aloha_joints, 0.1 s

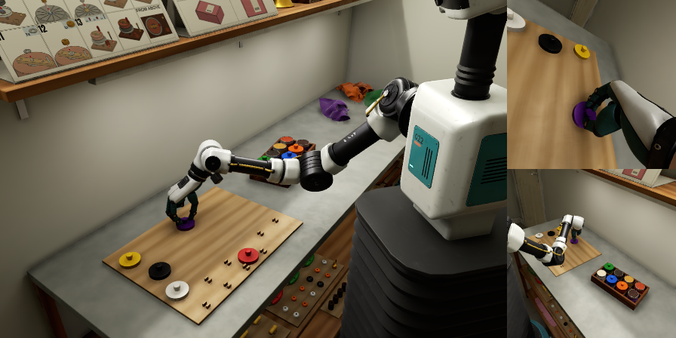R joints 29 27 78 36 -70 -18, 572 -400 35, 0 0 -100, 98 21 0, 21, tips 15 28 124, 24 64 125, 6 63 125, -10 41 66, -21 39 60. Torso joints 350. Base. Camera 571 648 792, -18 -85 -50, -98 21 -1
[0.498, 0.466, 1.358, 0.621, -1.225, -0.320, 0.21, 0.015, 0.028, 0.124, 0.024, 0.064, 0.125, 0.006, 0.063, 0.125, -0.010, 0.041, 0.066, -0.021, 0.039, 0.060, 0.350, 0.000, 0.000, 0.000]

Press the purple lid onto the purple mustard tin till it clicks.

[0.498, 0.466, 1.358, 0.621, -1.225, -0.320, 0.15, 0.015, 0.030, 0.124, 0.024, 0.060, 0.125, 0.006, 0.059, 0.125, -0.010, 0.040, 0.065, -0.021, 0.039, 0.059, 0.350, 0.000, 0.000, 0.000]
